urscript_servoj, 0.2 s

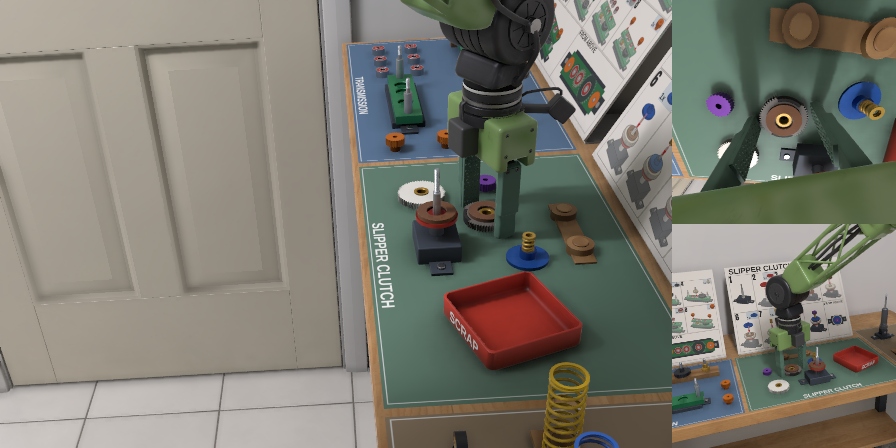R joints -8 55 73 0 53 -168, 1032 136 7, 0 0 -100, -8 -100 0, 67. Torso joints 568. Camera 512 -548 534, 36 77 -53, 89 -46 -6
servoj([-0.1387, 0.9512, 1.2730, 0.0009, 0.9202, -2.9237])
rq_move(91)
set_torso([0.568])

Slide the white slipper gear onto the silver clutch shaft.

servoj([-0.1445, 0.9321, 1.2702, 0.0007, 0.9413, -2.9177])
